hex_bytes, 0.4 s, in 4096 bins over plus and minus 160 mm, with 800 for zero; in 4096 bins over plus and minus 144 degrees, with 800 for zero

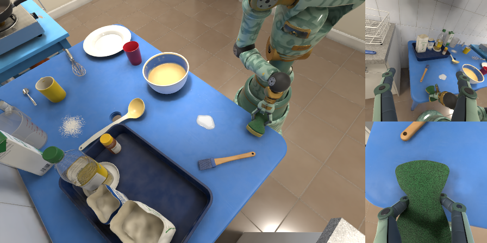R 240 654 361, -27 87 -42, -84 0 55, 16, tips 0 -19 95, 0 7 91. L 391 274 302, -84 38 -39, -48 -16 87, 83, tips 0 50 96, 0 -49 97. Camera 1397, -6 86 50, 100 7 0

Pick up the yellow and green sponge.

9778DA6C0800800800FFF80073A8868008FD91B800800800800800800000800800800800800800
